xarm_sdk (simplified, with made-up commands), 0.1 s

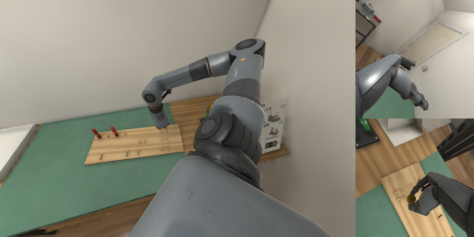R 411 -371 976, 52 -23 -82, -77 29 -57, 10, tips 16 27 123, 25 63 125, 6 45 63, -14 42 56. L 485 277 1348, 74 -67 -2, -66 -74 11, 96, tips 17 13 122, 29 -106 123, 6 -107 125, -18 -107 121. Base. Head -57 48. Camera 93 -66 1479, 37 -56 -74, -83 -55 0
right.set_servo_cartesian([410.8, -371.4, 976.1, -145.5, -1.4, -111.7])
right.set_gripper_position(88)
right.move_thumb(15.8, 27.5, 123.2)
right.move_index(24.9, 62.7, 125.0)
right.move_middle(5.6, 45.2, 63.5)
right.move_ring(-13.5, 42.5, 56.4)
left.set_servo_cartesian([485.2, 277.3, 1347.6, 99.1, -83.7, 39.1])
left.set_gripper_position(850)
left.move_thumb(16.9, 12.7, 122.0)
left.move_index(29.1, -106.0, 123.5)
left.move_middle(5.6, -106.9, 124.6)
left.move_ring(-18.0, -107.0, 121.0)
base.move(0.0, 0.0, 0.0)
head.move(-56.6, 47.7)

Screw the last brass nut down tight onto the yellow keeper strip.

right.set_servo_cartesian([382.5, -400.1, 978.7, -147.1, -9.1, -106.9])
right.set_gripper_position(0)
right.move_thumb(19.1, 40.5, 120.1)
right.move_index(23.9, 49.8, 120.8)
right.move_middle(5.6, 44.7, 64.1)
right.move_ring(-13.4, 42.5, 56.3)
left.set_servo_cartesian([485.5, 277.0, 1347.5, 99.5, -83.7, 38.8])
head.move(-56.5, 47.6)
